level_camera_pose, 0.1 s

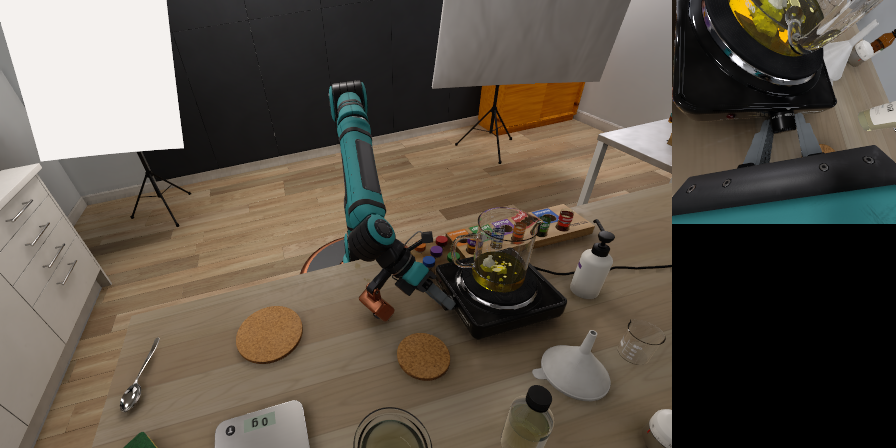R 174 654 558, 68 65 -33, 18 -59 -79, 31. Base. Camera 1603, -7 59 81, 99 12 0
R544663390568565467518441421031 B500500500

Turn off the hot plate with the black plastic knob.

R543663390568565468519441421000
